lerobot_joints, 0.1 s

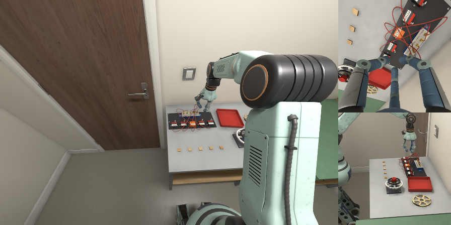R joints 5 29 83 1 61 -5, 548 -49 177, 0 0 -100, 100 -1 0, 25, tips 0 -20 146, 17 10 146, -18 10 146. Torso joints 287. Base. Camera 52 205 688, 67 -4 -74, -6 -100 0
{"j1.pos": 5.2, "j2.pos": 29.0, "j3.pos": 83.0, "j4.pos": 1.0, "j5.pos": 60.9, "j6.pos": -4.9, "grip.pos": 17, "thumb_x.pos": 0.0, "thumb_y.pos": -20.3, "thumb_z.pos": 146.4, "index_x.pos": 17.4, "index_y.pos": 10.1, "index_z.pos": 146.0, "middle_x.pos": -17.7, "middle_y.pos": 10.4, "middle_z.pos": 146.3, "t1.pos": 287.4, "forward.pos": 0.0, "left.pos": 0.0, "turn_left.pos": 0.0}

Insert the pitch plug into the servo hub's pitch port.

{"j1.pos": 5.4, "j2.pos": 25.5, "j3.pos": 88.2, "j4.pos": 1.0, "j5.pos": 59.3, "j6.pos": -5.1, "grip.pos": 29, "thumb_x.pos": 0.0, "thumb_y.pos": -33.3, "thumb_z.pos": 146.4, "index_x.pos": 28.4, "index_y.pos": 16.1, "index_z.pos": 146.0, "middle_x.pos": -28.7, "middle_y.pos": 16.4, "middle_z.pos": 146.3, "t1.pos": 287.4, "forward.pos": 0.0, "left.pos": 0.0, "turn_left.pos": 0.0}
